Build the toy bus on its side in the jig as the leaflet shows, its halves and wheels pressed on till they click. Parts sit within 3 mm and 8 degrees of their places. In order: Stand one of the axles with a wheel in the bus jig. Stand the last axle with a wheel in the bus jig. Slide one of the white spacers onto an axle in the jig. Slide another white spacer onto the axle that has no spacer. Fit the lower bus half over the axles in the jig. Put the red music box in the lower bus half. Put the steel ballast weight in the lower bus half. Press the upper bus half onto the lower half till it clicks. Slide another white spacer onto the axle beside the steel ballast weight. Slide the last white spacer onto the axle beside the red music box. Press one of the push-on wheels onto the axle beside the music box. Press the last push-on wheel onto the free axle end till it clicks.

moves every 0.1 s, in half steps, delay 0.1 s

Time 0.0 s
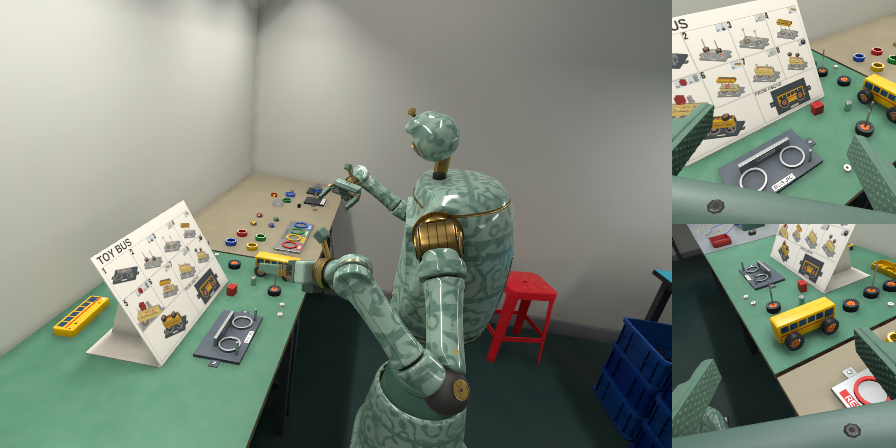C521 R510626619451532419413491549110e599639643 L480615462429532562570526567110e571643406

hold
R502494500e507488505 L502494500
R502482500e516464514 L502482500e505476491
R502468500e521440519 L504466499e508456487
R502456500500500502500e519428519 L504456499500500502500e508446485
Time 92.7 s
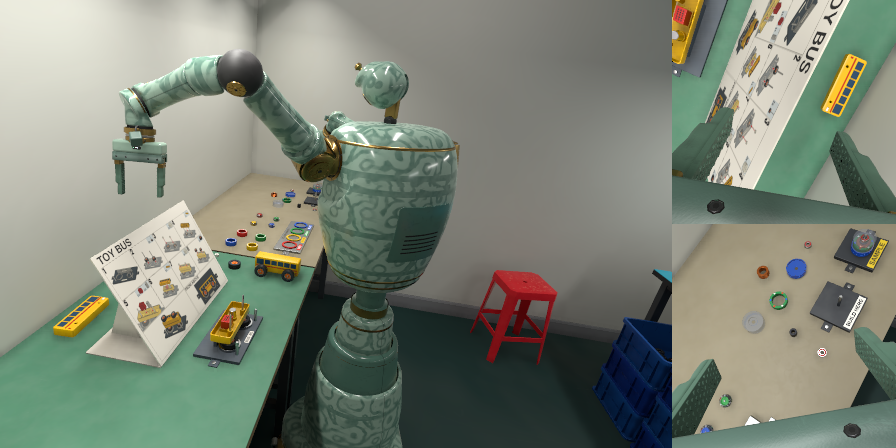C521 R487599717465576554584500555110e566572645 L385590488502599487400501493080e447510468

B479529478
B481526480
B483523482
B485521484
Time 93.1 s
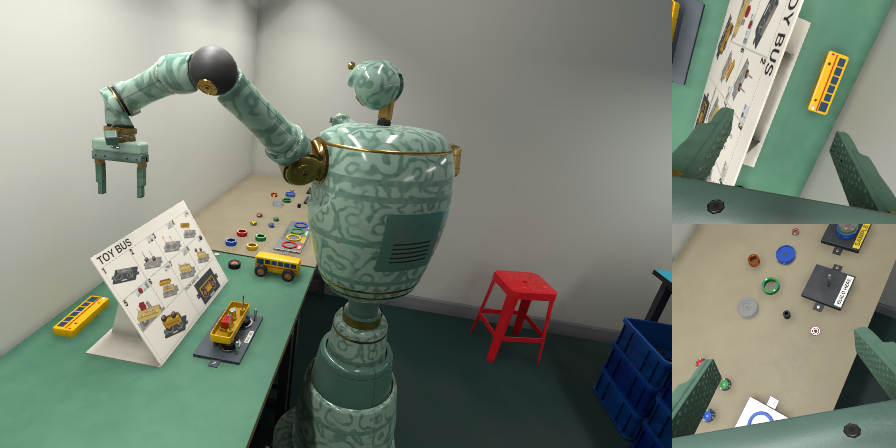C521 R493599707468576556587500549110e566572630 L376590485501599487400501500080e436510461

B487518486
B489515489
B492512491
B494508494
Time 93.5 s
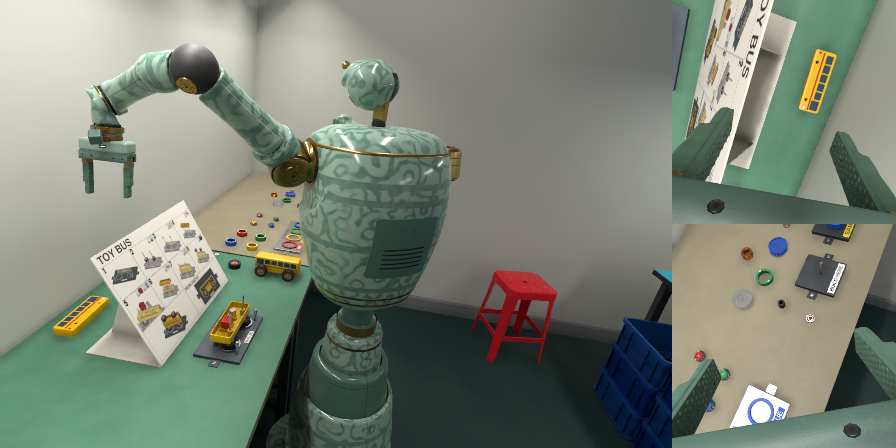C521 R496599700471576558589500545110e566572621 L370590483500599487400501504080e430510458

B496505496
hold
hold
hold
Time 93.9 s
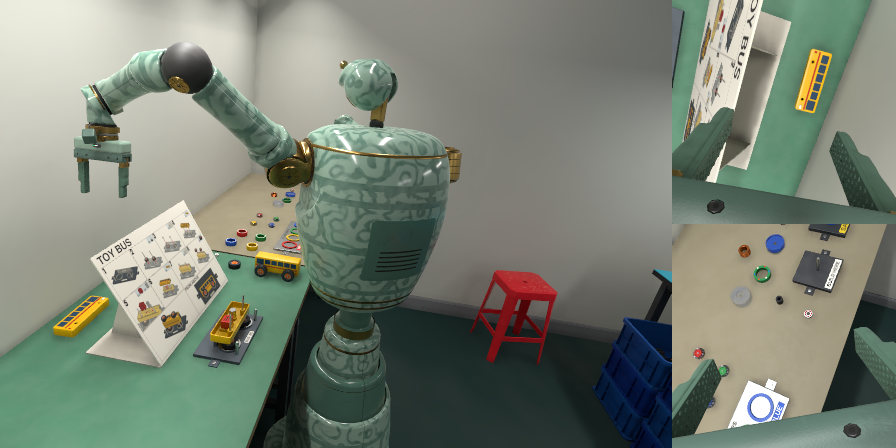C521 R497599699471576558590500544110e566572620 L369590483500599487400501505080e429510457

hold
hold
L499502498
L496518500e490518490
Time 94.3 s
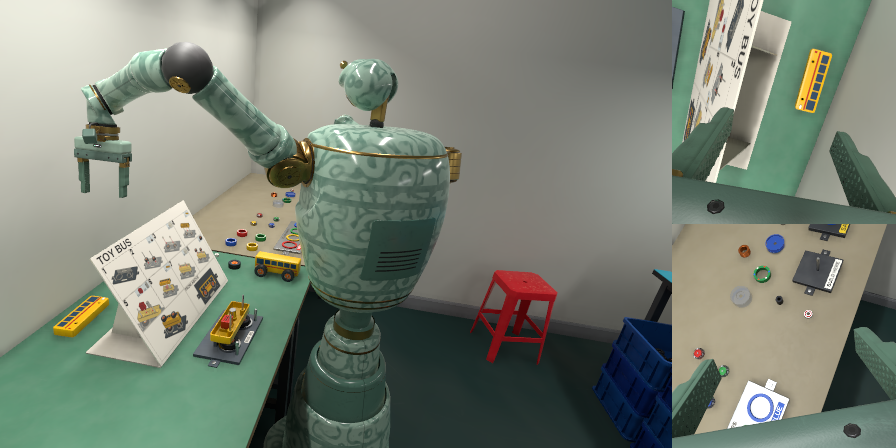C521 R497599699471576558590500544110e566572620 L369590483500599487400501505080e429511457

L491536500e479536482
L484556500
L477572499
L475584500
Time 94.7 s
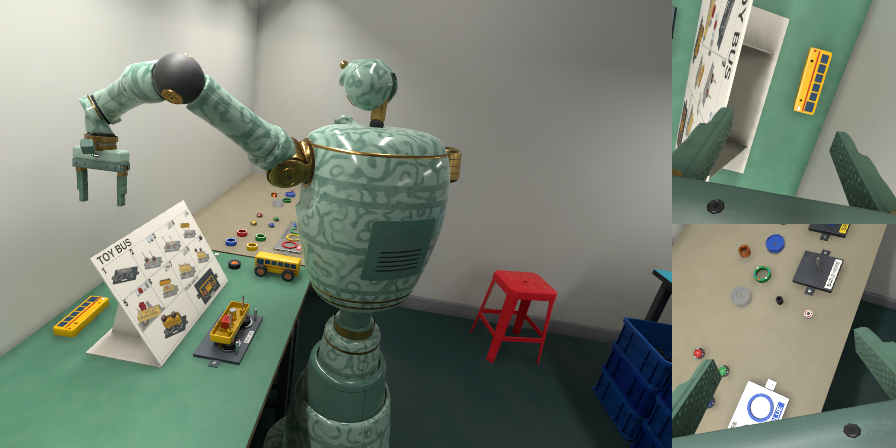C521 R497599699471576558590500544110e566571620 L366600483500599487400501505080e422519455

L475588500
L473590501501502502500
L473590501
L473590501498502501500
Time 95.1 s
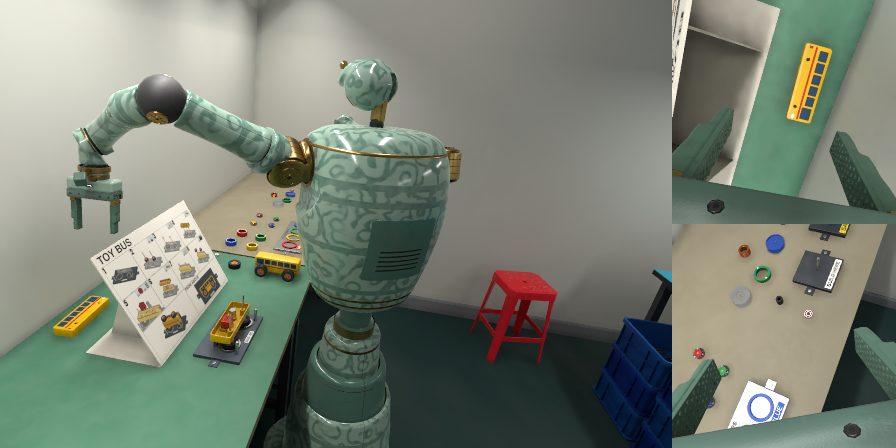C521 R497599699471576558590500544110e566571620 L361617483500599487400501505080e415528457

L472590499
L472590499
L473590501
L473590501
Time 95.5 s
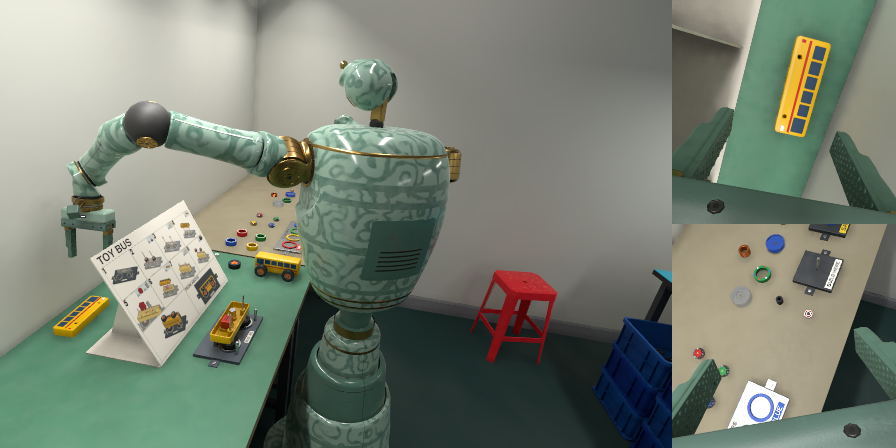C521 R497599699471576558590500544110e566571620 L354640483501599486400501506080e405546463

L474586498
L479578495
L485566494499502503500
L493548492
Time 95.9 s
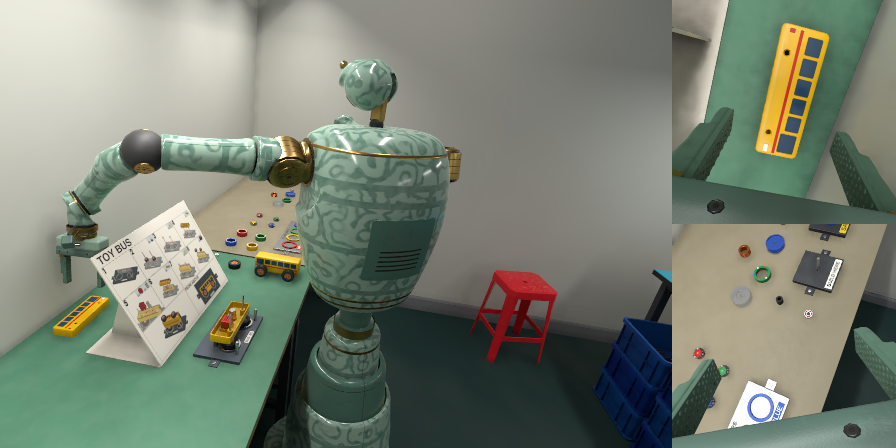C521 R497599699471576558590500544110e566571620 L349659483500599486400501506080e401560468

L499530494501500502500
L501514497
hold
hold
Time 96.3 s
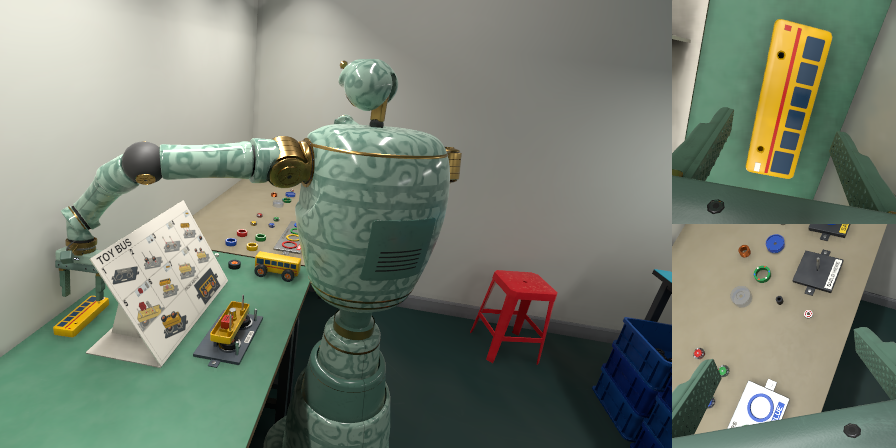C521 R497599699471576558590500544110e566571620 L349665482499599486400500507080e401563469

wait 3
L500498500
hold
hold
L501518493
L499538487
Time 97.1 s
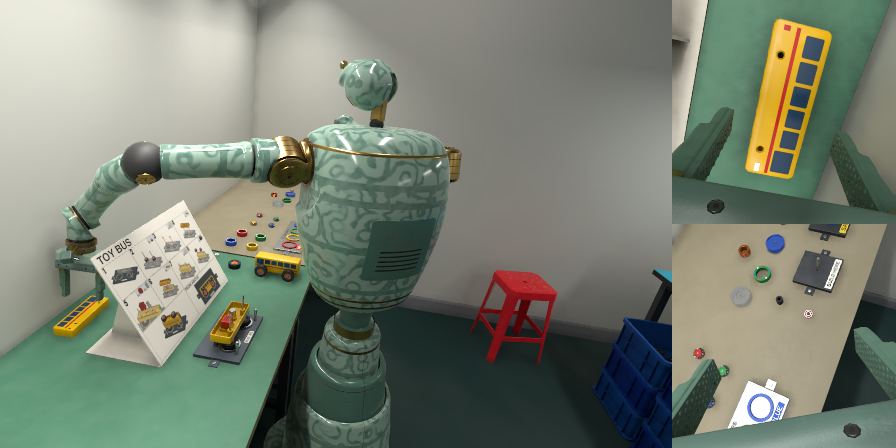C521 R497599699471576558590500544110e566571620 L349666481499599486400500507080e401564470

L498548485
L498546485
L499538487
L500528491
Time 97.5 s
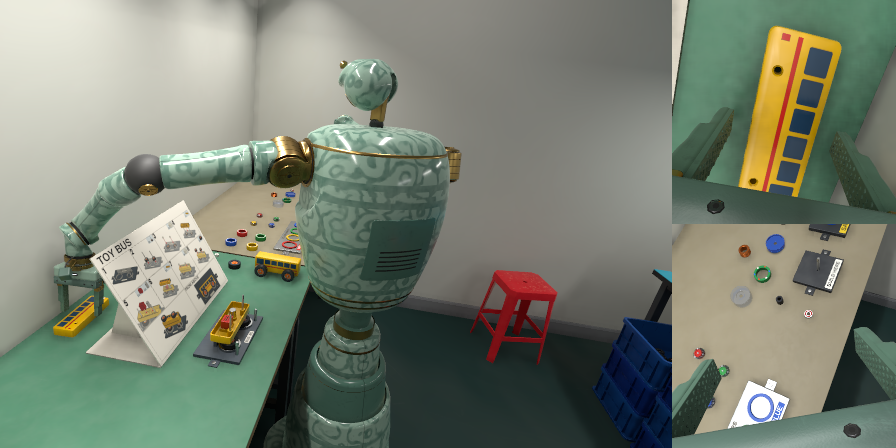C521 R497599699471576558590500544110e566572620 L349676478500599486400501507080e400572473

L501516497
L500506500
L499500498
hold
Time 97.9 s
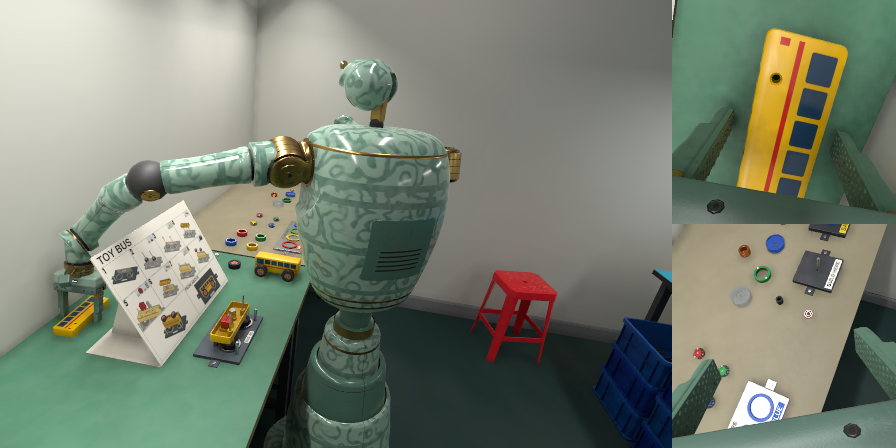C521 R497599699471576558590500544110e566571620 L348679478499599486400500507080e400574474

L502498499500500500467
hold
L499500498
hold
hold
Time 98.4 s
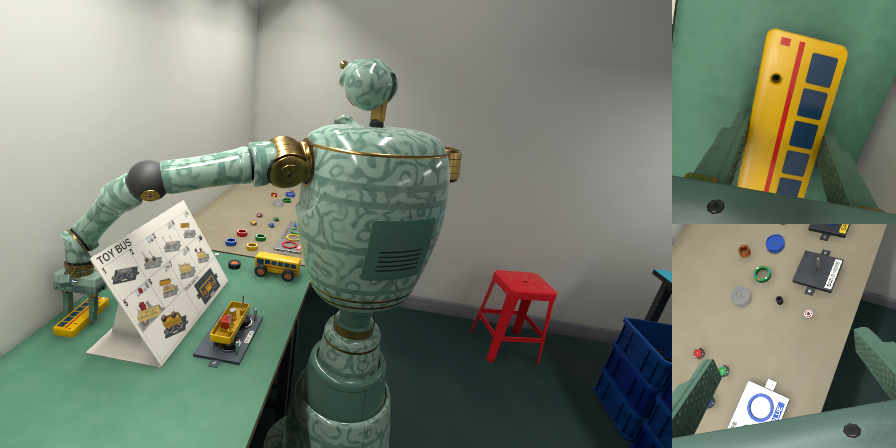C521 R497599699471576558590500544110e566571620 L348679478499599486400500507053e401575474

L500500500500500500493
L500500500500500500504
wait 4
L508480498
L514456497500502500500
L518430492500508500500
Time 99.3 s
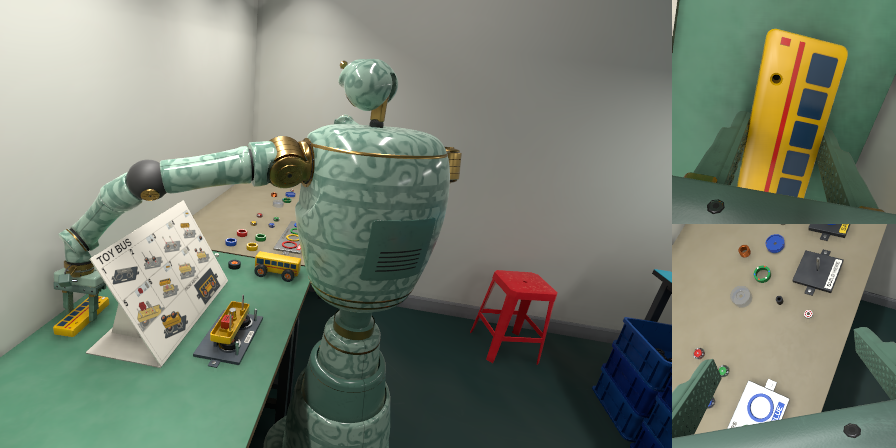C521 R497599699471576558590500544110e566571620 L349676478499599486400500507053e400569471

L520412487500514500500
L521404484499518498500
L521400484501520497500
L519396485502522499500
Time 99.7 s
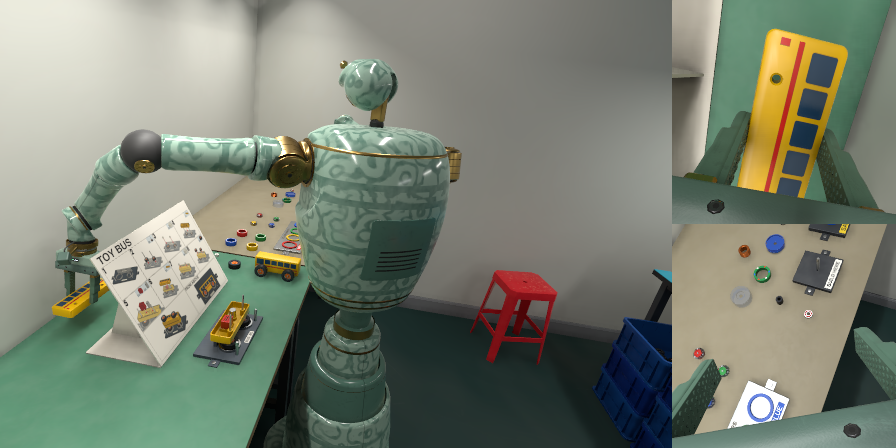C521 R497599699471576558590500544110e566571620 L353657475497599486402500518053e404548464

L520396482500522500500
L520398482499520498500
L521398484501520497500
L518396483501522497500
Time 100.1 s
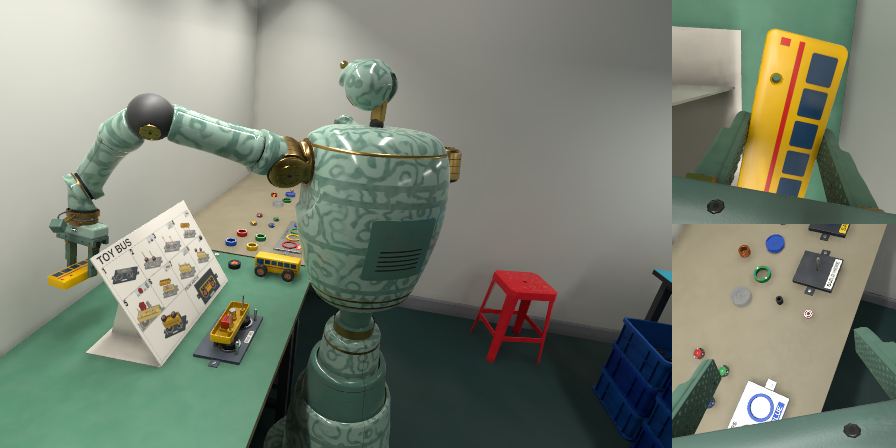C521 R497599699471576558590500544110e566571620 L357634472495599486406500534053e413530458

L518396483500522500500
L519396485500522500500
L519400485501522497500
L516408484501520497500
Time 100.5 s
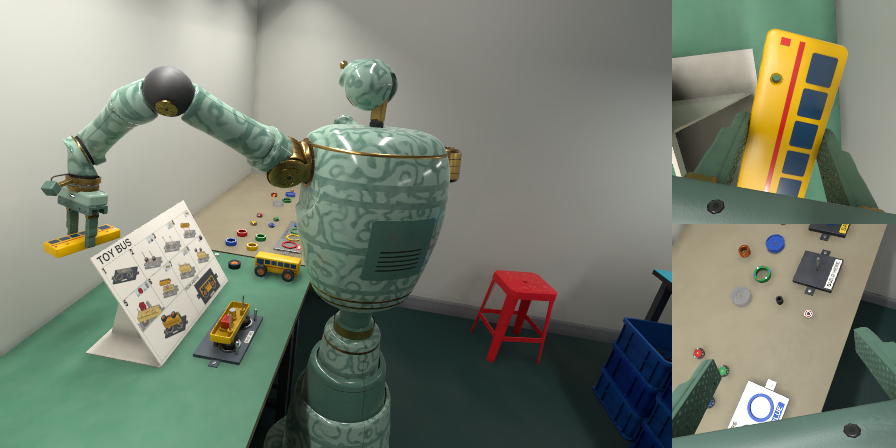C521 R497599699471576558590500544110e566571620 L361611468493599488413500549053e425519452

L515420485500516500500
L511442491500512500500
L508462493500508500500e519502480
L503480496500504500500e509510484
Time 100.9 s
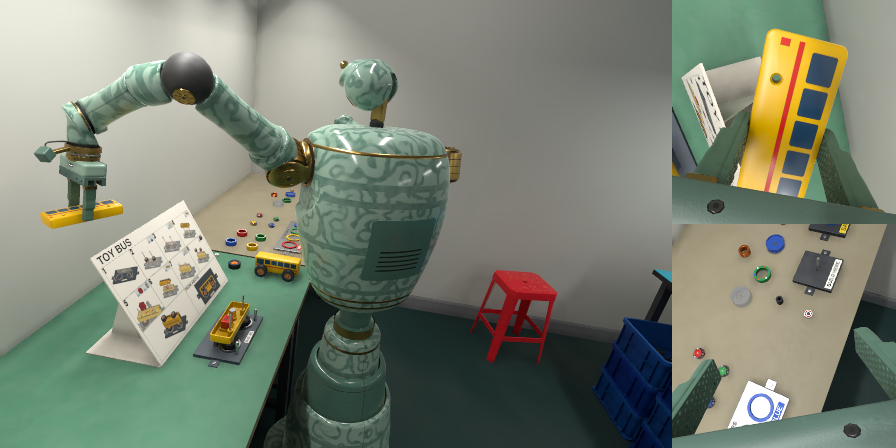C521 R497599699471576558590500544110e566571620 L364596466492599489419500559053e433515448

hold
hold
hold
hold
